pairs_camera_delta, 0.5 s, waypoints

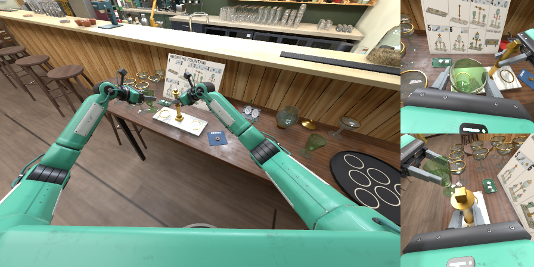R -136 -184 739, -76 5 64, 46 -66 60, 22. L -275 -204 725, 58 -13 80, 74 50 -46, 69. Base. Camera 587, 0 -67 -75

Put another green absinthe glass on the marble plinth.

R: position x=+0 y=+0 z=-1 rotation rx=+0.0 ry=+0.1 rz=-0.1 grip=+40 | L: position x=+0 y=-1 z=+0 rotation rx=-0.4 ry=+0.0 rz=+0.0 grip=-10 | base forward=+0 left=+0 turn_left=+0.0
